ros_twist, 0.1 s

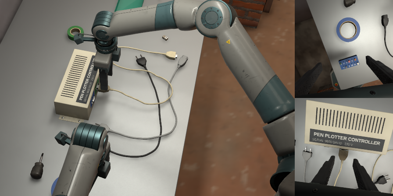R 719 -439 971, 0 0 -100, 17 -99 0, 53. L 567 -17 1061, 0 0 -100, 0 -100 0, 128. Camera 285 491 2291, 17 -56 -81, -93 -36 5

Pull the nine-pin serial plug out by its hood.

right_twist: {linear: {x: 0.019, y: 0.006, z: -0.072}, angular: {x: 0.00, y: 0.00, z: 0.00}}
right_gripper: {position: 0.050}
left_twist: {linear: {x: 0.006, y: 0.000, z: -0.003}, angular: {x: 0.00, y: 0.00, z: 0.00}}
left_gripper: {position: 0.128}
